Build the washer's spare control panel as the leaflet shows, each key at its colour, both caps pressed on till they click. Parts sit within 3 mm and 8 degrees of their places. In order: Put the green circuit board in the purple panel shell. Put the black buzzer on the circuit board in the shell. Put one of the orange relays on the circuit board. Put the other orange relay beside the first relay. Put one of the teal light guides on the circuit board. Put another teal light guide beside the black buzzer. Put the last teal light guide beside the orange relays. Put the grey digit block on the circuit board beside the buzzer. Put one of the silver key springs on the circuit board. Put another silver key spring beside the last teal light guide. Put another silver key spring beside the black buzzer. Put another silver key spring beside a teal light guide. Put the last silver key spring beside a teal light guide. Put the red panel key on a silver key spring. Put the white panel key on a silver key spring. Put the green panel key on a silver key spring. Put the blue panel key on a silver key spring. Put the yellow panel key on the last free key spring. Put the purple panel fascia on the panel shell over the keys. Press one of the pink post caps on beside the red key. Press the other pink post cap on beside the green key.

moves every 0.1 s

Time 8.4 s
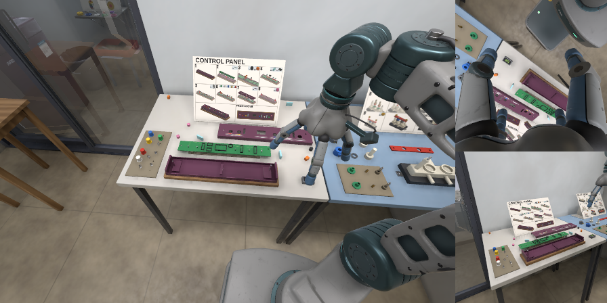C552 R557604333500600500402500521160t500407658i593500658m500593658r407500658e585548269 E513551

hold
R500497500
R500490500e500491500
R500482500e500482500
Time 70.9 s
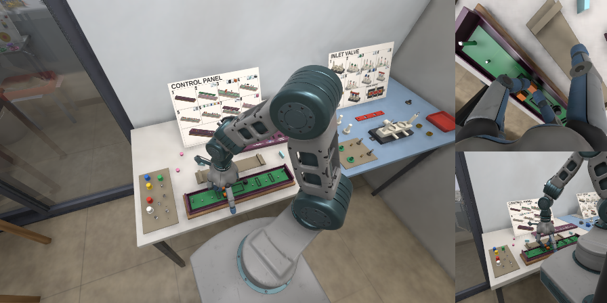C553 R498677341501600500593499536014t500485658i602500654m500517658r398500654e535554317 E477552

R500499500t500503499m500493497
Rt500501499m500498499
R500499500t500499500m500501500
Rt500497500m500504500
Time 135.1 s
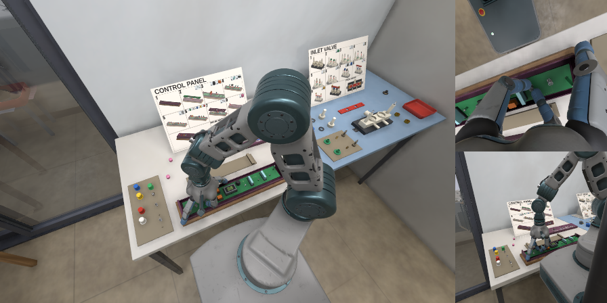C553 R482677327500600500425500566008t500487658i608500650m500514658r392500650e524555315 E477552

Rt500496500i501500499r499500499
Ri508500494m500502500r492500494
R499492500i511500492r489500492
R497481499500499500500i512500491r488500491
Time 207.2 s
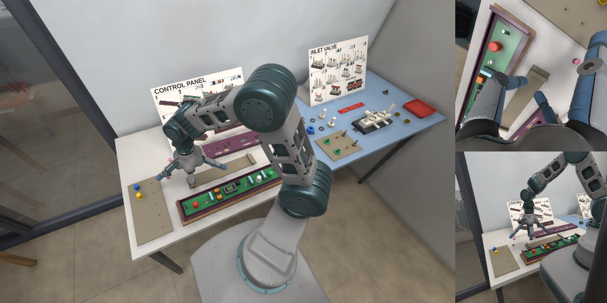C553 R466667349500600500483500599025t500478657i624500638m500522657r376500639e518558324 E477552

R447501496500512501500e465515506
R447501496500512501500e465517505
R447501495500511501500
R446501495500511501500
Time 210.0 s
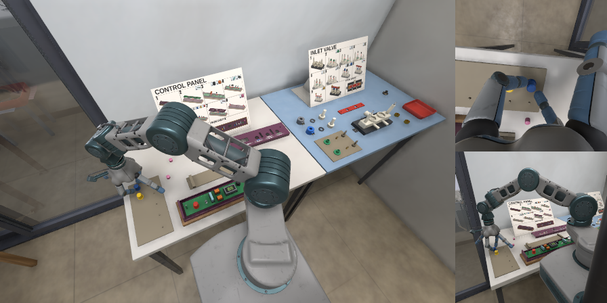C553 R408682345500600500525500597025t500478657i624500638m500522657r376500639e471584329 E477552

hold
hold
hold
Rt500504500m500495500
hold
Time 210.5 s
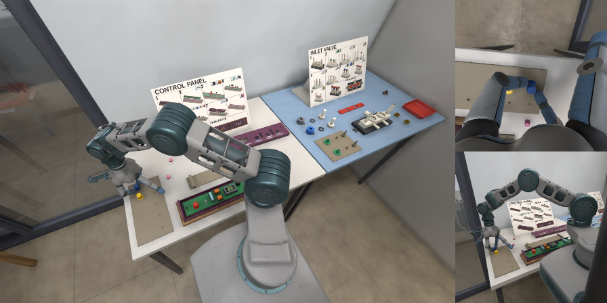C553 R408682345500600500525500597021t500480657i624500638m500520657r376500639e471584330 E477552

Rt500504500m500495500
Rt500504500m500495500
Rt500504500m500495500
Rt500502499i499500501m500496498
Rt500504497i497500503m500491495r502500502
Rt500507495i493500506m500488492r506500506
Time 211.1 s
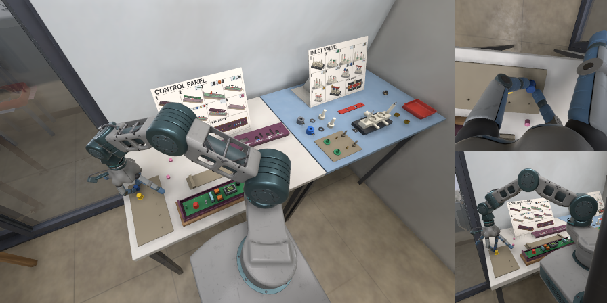C553 R408682345500600500525500597015t500482657i623500639m500516658r377500639e471584329 E477552

Rt500507496i493500506m500489493r507500506
Rt500508497i493500506m500489495r508500506
Ri493500505m500489495r507500506
Ri493500505r507500505
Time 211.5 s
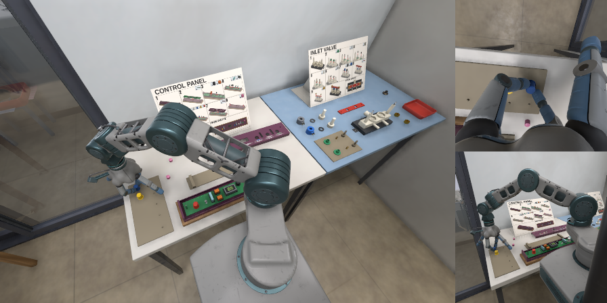C553 R408682345500600500525500597013t500483657i615500646m500516657r385500646e471584330 E477552

Rt500507497i493500505m500488494r507500505
R501498500i493500505
R505490501i493500504r505500503
R512482501500499500500i497500502
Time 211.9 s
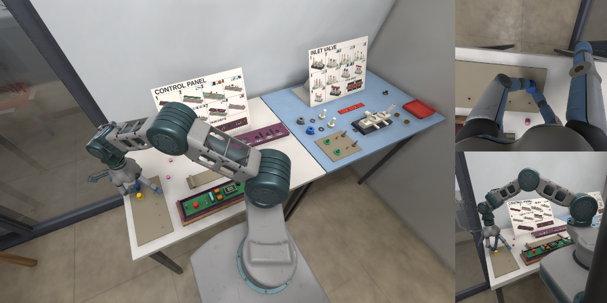C553 R409681345500600500525500597013t500483657i607500652m500516657r392500651e472583329 E477552

R528483501500498500500r503500502
R543488501500497500500i498500501r504500502
R552492502500496500500i499500500
R554494502500495500500
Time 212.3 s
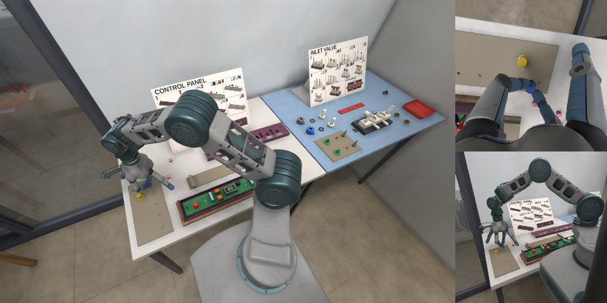C553 R425675346499600501521500598013t500483657i604500653m500516657r397500653e486574329 E477552

R554495502500496499500i498500501r503500501e543483495
R554495502499496499500i496500502r503500501
R554495502499496499500i495500502r504500502
R554495502499496499500
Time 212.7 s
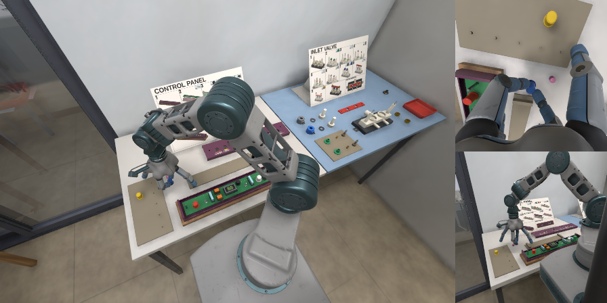C553 R448672346499600500515500599013t500483657i601500654m500516657r400500655e504565326 E477552

R554495502500496499500i496500502
R554495502500496499500
R554495502500496499500
R554495503499496499500
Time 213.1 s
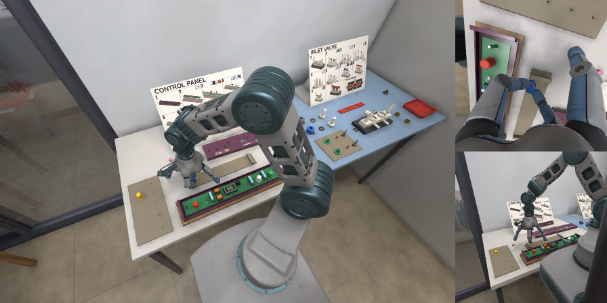C553 R468670347499600501510499600013t500483657i598500656m500516657r402500656e521558323 E477552

R554495503499496499500
R555495502500496499500
R554495502500496499500
R554495502500496499500
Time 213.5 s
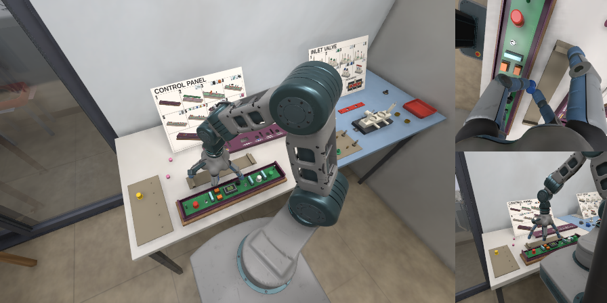C553 R491668348499600501503500600013t500483657i597500656m500516657r402500656e537553318 E477552

R554495502500496499500
R553495502500496500500
R548496502499496500500
R541498500499497499500
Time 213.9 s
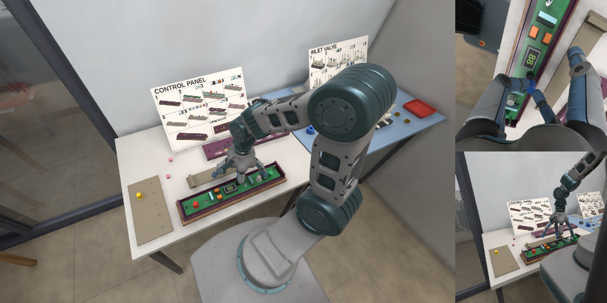C553 R516666349498600500496500600013t500483657i597500656m500516657r402500656e551550311 E477552

R525503497
R510507494500499499500
R501507495
R499505497
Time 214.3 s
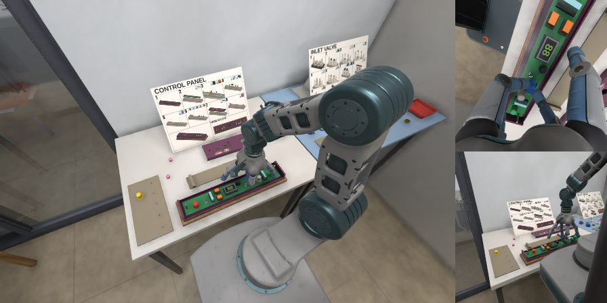C553 R523668347499600500494500600013t500483657i597500656m500516657r402500656e553550309 E477552

R499502498
hold
hold
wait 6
R499501499
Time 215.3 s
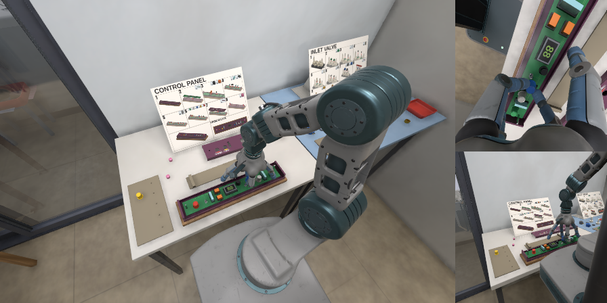C553 R522669347500600500494500600013t500483657i597500656m500516657r402500656e553550309 E477552

R498502498
R496502497
R496502496
R496502496
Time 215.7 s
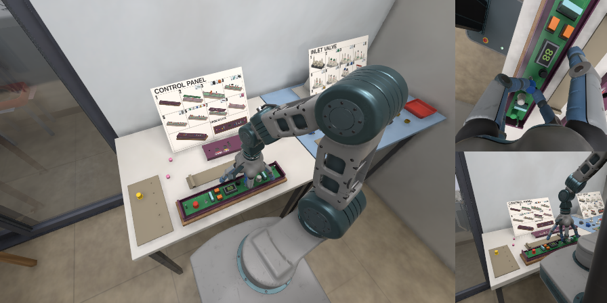C553 R521669346500600500494500600013t500483657i597500656m500516657r402500656e552550310 E477552

R497503497
R499504498
R500505499
R500506500e497504501
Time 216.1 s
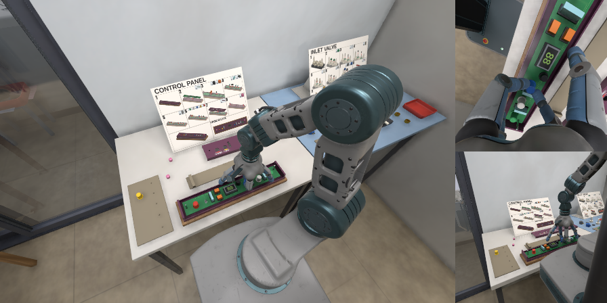C553 R520671345500600500494500600013t500483657i597500656m500516657r402500656e551550311 E477552

R500506500
R500506500
R500499501
R499496501
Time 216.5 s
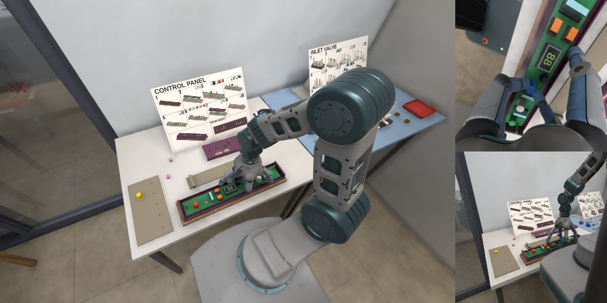C553 R520673345500600500494500600013t500483657i597500656m500516657r402500656e550551311 E477552

hold
hold
R500500500
hold
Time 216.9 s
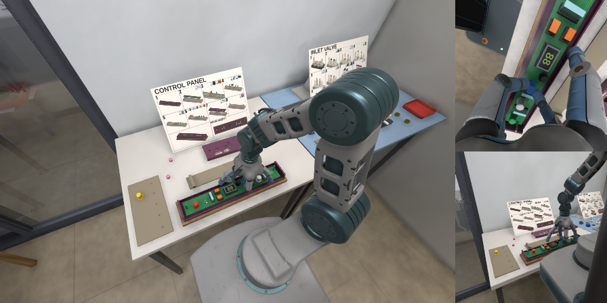C553 R520672345500600500494500600013t500483657i597500656m500516657r402500656e550551310 E477552

R500501500
R500503500
R500505500
R500505500
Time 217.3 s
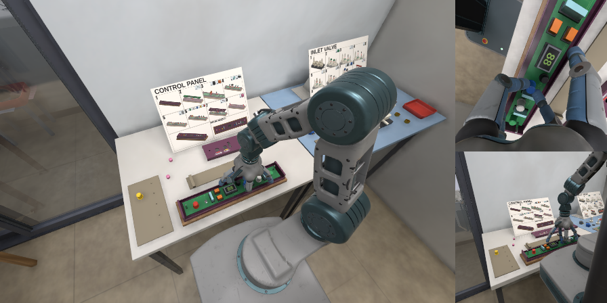C553 R520673345500600500494500600013t500483657i597500656m500516657r402500656e550552311 E477552

R500505500
R500503500
hold
hold
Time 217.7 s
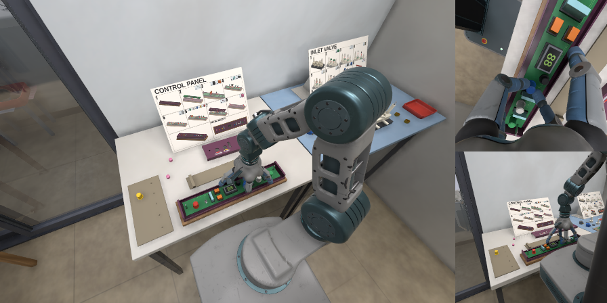C553 R520674345500600500494500600013t500483657i597500656m500516657r402500656e549552312 E477552

R500500500t500504498m500492496
Rt500501499m500498499
Rt500498500m500502500
Rt500497500m500504500
Rt500497500
hold
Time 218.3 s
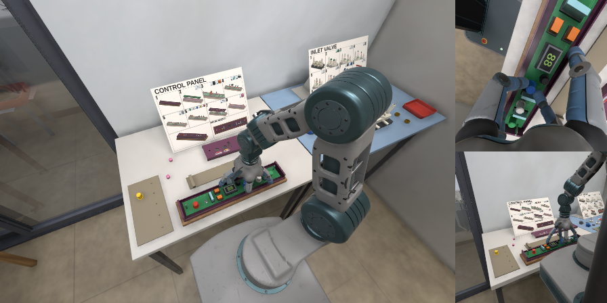C553 R520674345500600500494500600020t500480657i597500656m500519657r402500656e549552312 E477552

R499498500i512500493m500502500r488500493
R495490500t500499500i517500490m500502500r485500491
R488483499i518500489r485500491
R472486498500499500500i516500488r486500490
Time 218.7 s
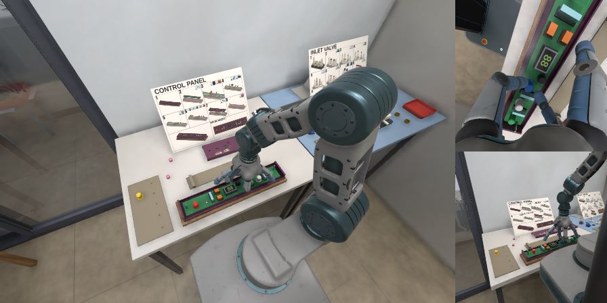C553 R518671345500600500494500600023t500479657i612500648m500521657r389500648e550551310 E477552

R457494496i511500491r488500491
R448499496500498500500i508500494r491500492
R446500495
R446499495500498500500i502500498
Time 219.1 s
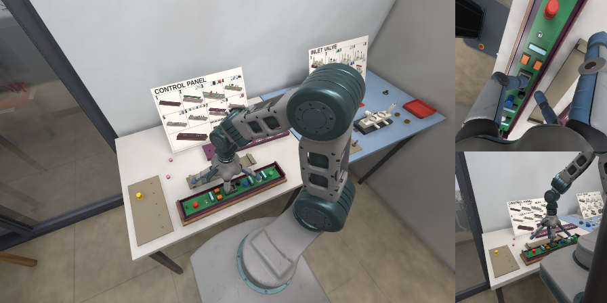C553 R498669343500600500492500600024t500479657i623500639m500522657r377500639e540552315 E477552

R446499495r499500499
R447499496500499501500
R447499496500498501500
R447499495e466512507
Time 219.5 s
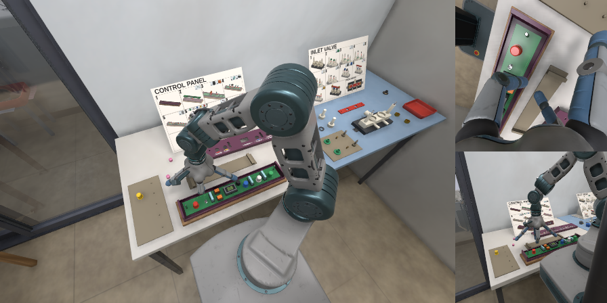C553 R475669341500600500490500599024t500479657i624500638m500522657r376500639e524556320 E477552

R446500495500498500500e465514506
R447500495
R447499496500498501500
R447499495
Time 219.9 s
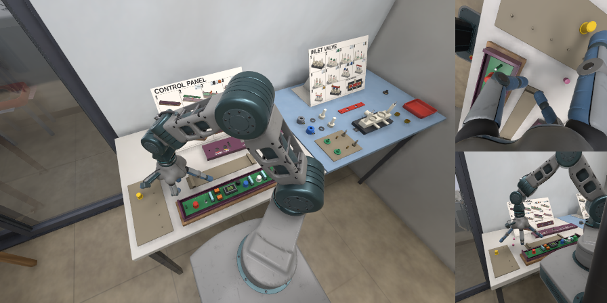C553 R455668339501600500488500599024t500479657i624500638m500522657r376500639e509561322 E477552

R447499495501498501500
R446500495
R447500495500499501500
R453499496500499501500
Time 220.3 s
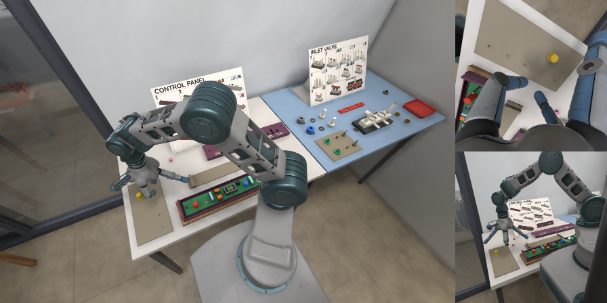C553 R430668337500600500486500599024t500479657i624500638m500522657r376500639e491568324 E477552

R460499497
R471503497500499501500
R482506498e485512501
R492506500
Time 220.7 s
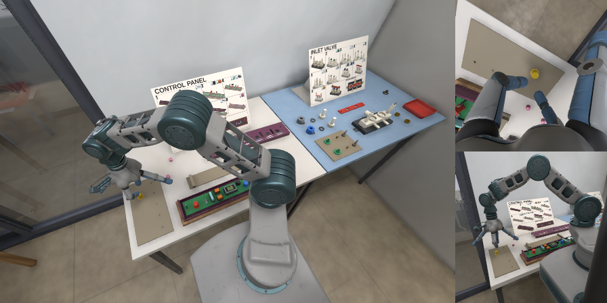C553 R417669336500600499485501599024t500479657i624500638m500522657r376500639e481573324 E477552

R498504500
hold
hold
hold
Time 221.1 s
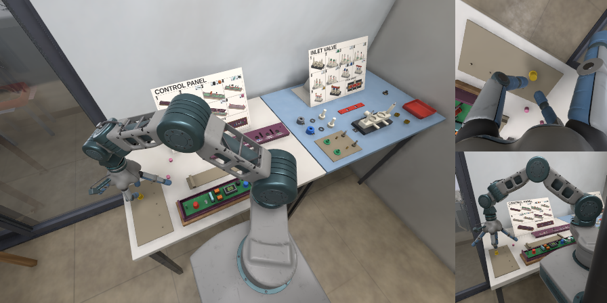C553 R416671336500600500485500599024t500479657i624500638m500522657r376500639e480574325 E477552

R500500500
hold
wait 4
R497508499501499499500
R494516499
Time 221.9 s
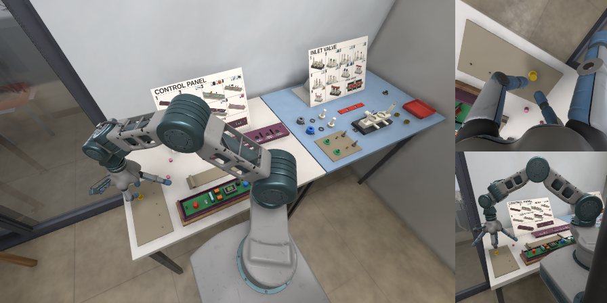C553 R416671336499600500484500599024t500479657i624500638m500522657r376500639e479575324 E477552

R494521499
R498520500
R500517500
R500513500
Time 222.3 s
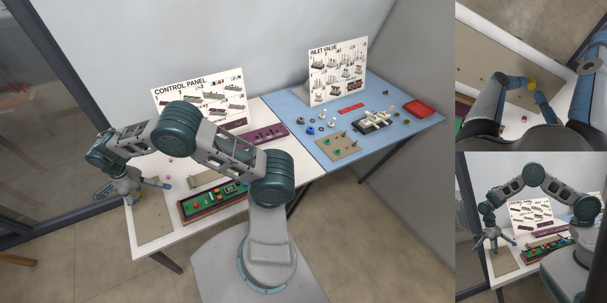C553 R414679335501600500484500599024t500479657i624500638m500522657r376500639e475579324 E477552

R500508500
hold
hold
hold
Rt500503500m500496500
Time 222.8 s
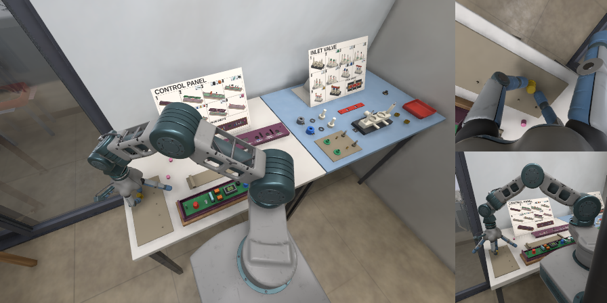C553 R414682335500600501484500599024t500479657i624500638m500522657r376500639e475580325 E477552

hold
Rt500504500m500495500
Rt500504500m500495500
Rt500504501m500495500
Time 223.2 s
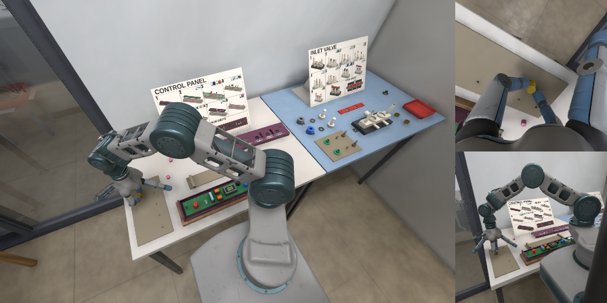C553 R414682335500600501484500599016t500483657i624500638m500517658r376500639e475580325 E477552

Rt500501499m500497498
Rt500503497i498500502m500493495r502500501
Rt500506496i494500505m500488493r506500505
Ri493500506r507500506
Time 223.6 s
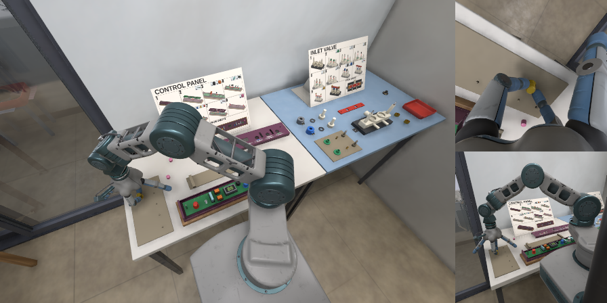C553 R414682335500600501484500599014t500483656i621500641m500516656r380500641e475580325 E477552

Ri493500506m500490495r507500505
Ri493500505r507500505
Ri493500505r507500505
Ri493500505r507500505
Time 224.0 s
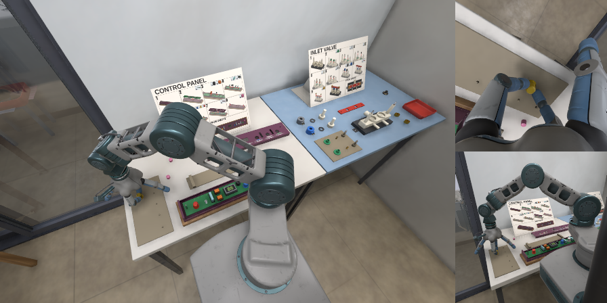C553 R414682335500600501484500599014t500483657i612500648m500516656r388500648e475580325 E477552

R503494500i493500505r507500505
R507485500500499500500i493500505r507500504
R518480499500495500500r507500504
R534483499500490500500i498500501r507500504
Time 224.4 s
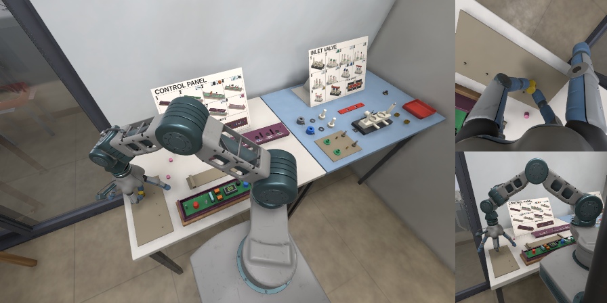C553 R420676335500600501479499598014t500483657i605500653m500516656r396500653e479576324 E477552

R547488499499486500500i502500498r507500503
R552490499499485500500e544482496
R553491499500485499500t500507497i499500501r503500501e543482494
R553492499500485499500i494500503
